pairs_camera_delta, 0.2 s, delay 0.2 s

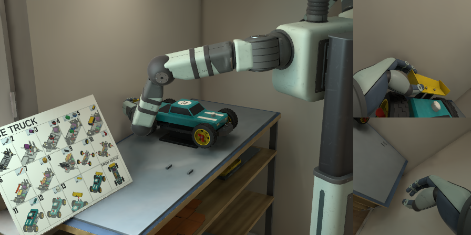R 427 -204 2159, 1 94 34, -70 -24 67, 17, tips 12 25 104, 20 54 106, 5 54 105, -8 34 56. L -140 -57 1972, 39 -23 89, 92 15 -36, 28, tips 13 -16 105, 20 -59 105, 5 -56 105, -8 -35 49. Base. Camera 772, -1 -94 -35

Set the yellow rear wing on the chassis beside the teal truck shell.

R: position x=+0 y=+0 z=+0 rotation rx=+0.0 ry=+0.0 rz=+0.1 grip=+1 thumb thumb_x=-1 thumb_y=+0 thumb_z=+0 index index_x=+0 index_y=+0 index_z=+0 middle middle_x=+0 middle_y=+1 middle_z=+0 ring ring_x=+0 ring_y=+0 ring_z=+0 | L: position x=+0 y=+2 z=+0 rotation rx=-0.5 ry=+0.0 rz=+0.0 grip=-15 thumb thumb_x=+1 thumb_y=-5 thumb_z=+0 index index_x=-1 index_y=+4 index_z=+0 middle middle_x=+0 middle_y=+2 middle_z=-1 ring ring_x=+0 ring_y=+0 ring_z=+0 | base forward=+0 left=+0 turn_left=+0.0
